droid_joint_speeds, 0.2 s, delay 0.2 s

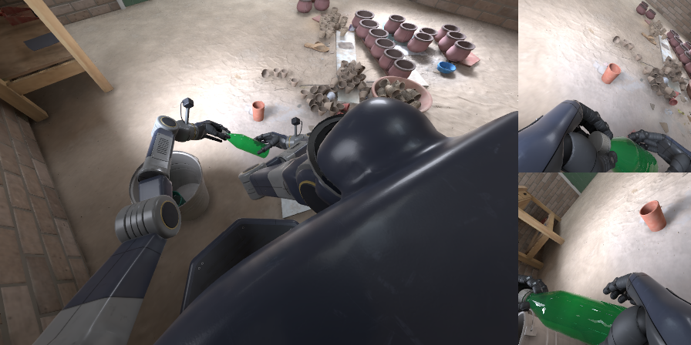R joints 4 34 94 74 22 -104 -18, 434 -371 246, 41 87 -28, 80 -49 -35, 87, tips 15 -4 125, 21 98 126, 4 98 125, -12 98 122, -28 99 105. L joints -34 65 11 13 40 -59 11, 523 -279 317, -60 -61 -51, -80 46 38, 18, tips 15 -31 124, 22 -61 125, 3 -65 126, -12 -58 122, -28 -60 110. Torso joints 21. Camera 80 -46 864, 35 -33 -87, -68 -73 0

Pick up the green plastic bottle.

[0.64, -0.12, 0.19, -0.87, 0.25, -0.11, 0.01, 0.09, 0.000, 0.000, 0.000, 0.000, 0.000, 0.000, 0.000, 0.000, 0.000, 0.000, 0.000, 0.000, 0.000, 0.000, 0.000, 0.00, 0.00, 0.00, 0.00, 0.00, 0.00, 0.00, 0.97, 0.000, 0.000, 0.000, 0.000, 0.000, 0.000, 0.000, 0.000, 0.000, 0.000, 0.000, 0.000, 0.000, 0.000, 0.000, 0.000]
